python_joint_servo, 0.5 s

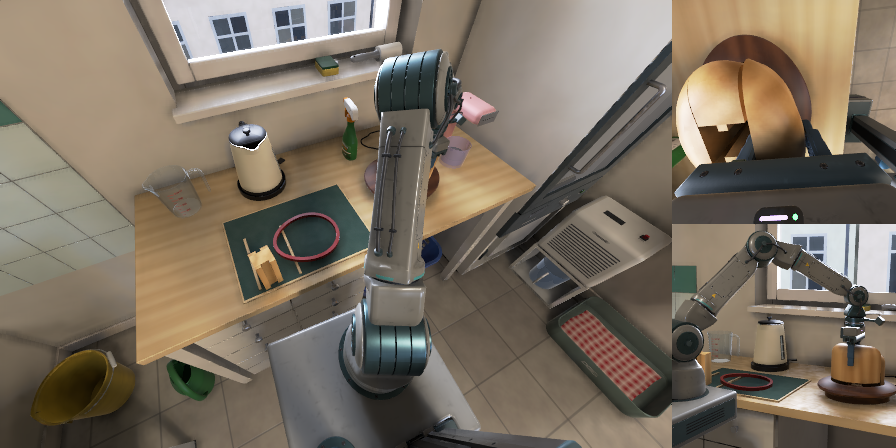R joints 24 40 -27 85 20 60 32, 496 -381 146, 0 0 -100, -100 -6 0, 50. Torso joints 573. Base. Head -22 53. Camera -7 122 696, 56 -23 -80, -37 -93 0
arm.servo_j([0.412, 0.696, -0.471, 1.477, 0.342, 1.046, 0.551])
arm.gripper.move(0.050)
torso.move(0.573)
base.move(0.000, 0.000, 0.000)
head.move(-0.384, 0.924)

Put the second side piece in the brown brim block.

arm.servo_j([0.408, 0.694, -0.471, 1.477, 0.342, 1.047, 0.554])
arm.gripper.move(0.040)
